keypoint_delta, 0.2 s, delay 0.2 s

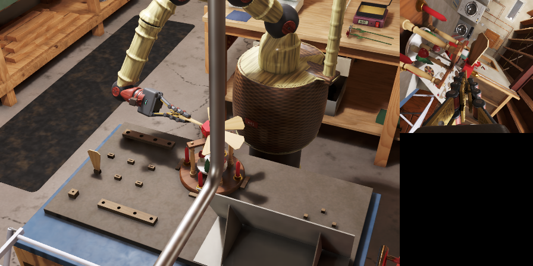R -77 1015 1374, 82 3 -57, 32 -85 41, 2. Base. Camera 1245, -2 62 79, 100 3 0

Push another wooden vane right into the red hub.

R506501497501495501498503498 B500500500
